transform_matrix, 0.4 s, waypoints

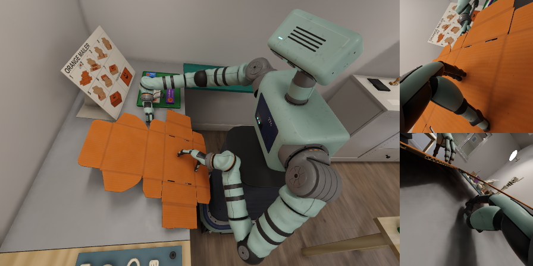R 565 -218 753, -2 41 -91, -3 91 41, 0, tips 27 65 79, 25 92 102, 5 34 54. L 374 14 771, 43 -2 -90, -72 59 -36, 81, tips 11 11 103, 18 -89 104, 2 -91 105. Base. Camera 454 410 1486, -16 -61 -78, -99 7 14
right matrix: -0.999 -0.029 -0.015 0.565 -0.032 0.913 0.406 -0.218 0.002 0.407 -0.914 0.753; gripper: 0.000; thumb: 0.027 0.065 0.079; index: 0.025 0.092 0.102; middle: 0.005 0.034 0.054
left matrix: -0.537 -0.723 0.435 0.374 -0.809 0.587 -0.022 0.014 -0.240 -0.363 -0.900 0.771; gripper: 0.081; thumb: 0.011 0.011 0.103; index: 0.018 -0.089 0.104; middle: 0.002 -0.091 0.105
base: 0.000 0.000 0.000

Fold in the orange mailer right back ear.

right matrix: -1.000 -0.020 -0.008 0.563 -0.021 0.915 0.403 -0.139 -0.001 0.403 -0.915 0.757; thumb: 0.028 0.065 0.079; middle: 0.005 0.033 0.054
left matrix: -0.547 -0.730 0.408 0.379 -0.804 0.594 -0.017 0.016 -0.230 -0.338 -0.913 0.764; thumb: 0.014 0.009 0.104; middle: 0.004 -0.089 0.105
